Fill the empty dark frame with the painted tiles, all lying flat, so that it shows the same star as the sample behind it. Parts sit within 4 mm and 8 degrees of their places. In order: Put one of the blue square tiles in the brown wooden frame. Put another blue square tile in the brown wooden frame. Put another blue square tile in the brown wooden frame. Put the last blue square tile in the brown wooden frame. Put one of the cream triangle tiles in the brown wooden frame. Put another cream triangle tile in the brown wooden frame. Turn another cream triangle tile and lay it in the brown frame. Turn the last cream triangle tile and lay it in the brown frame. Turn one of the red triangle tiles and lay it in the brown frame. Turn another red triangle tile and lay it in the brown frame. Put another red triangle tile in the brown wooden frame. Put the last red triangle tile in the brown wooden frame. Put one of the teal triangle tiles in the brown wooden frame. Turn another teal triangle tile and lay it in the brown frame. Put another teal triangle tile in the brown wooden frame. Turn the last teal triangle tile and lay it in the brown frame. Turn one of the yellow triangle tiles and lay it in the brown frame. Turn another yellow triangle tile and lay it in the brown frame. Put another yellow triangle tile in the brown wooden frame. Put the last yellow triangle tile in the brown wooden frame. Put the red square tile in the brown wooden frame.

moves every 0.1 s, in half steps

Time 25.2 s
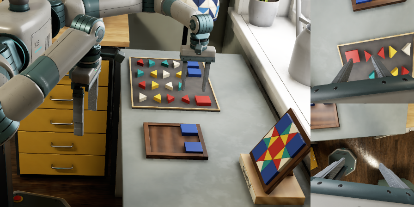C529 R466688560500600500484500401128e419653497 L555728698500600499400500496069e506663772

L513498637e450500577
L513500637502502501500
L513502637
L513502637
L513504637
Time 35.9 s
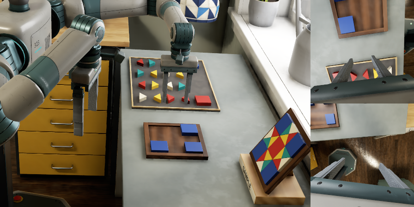C529 R466688560500600500484500401128e419653497 L537728676500600500400500494069e512661758

L530496643500500500500
L529496644e446500600
L529498644
L530496643
L528498642
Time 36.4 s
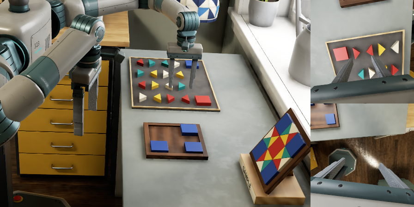C529 R466688560500600500484500401128e420653497 L543728705500600499400500494069e501662780

L530498643
L528500642e445506567
L530500643e446506561
L528502642e448502555
L528502642501502498500
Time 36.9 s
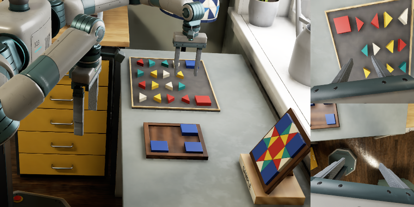C529 R466688560500600500484500401128e420653497 L549728734500600499400500494069e489663794

L530502643
L531504641
L530506643
L529508637e475504522
L527508629e481502516
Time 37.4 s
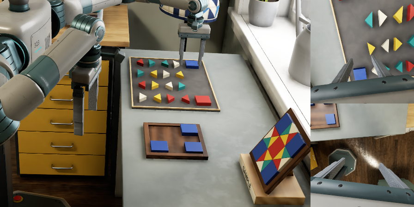C529 R466688560500600500484500401128e420653497 L556729763500600499400500495069e480665802

L522510610e487498511
L517510588e494506506
L510510560e499504502
L506508536
L502508520
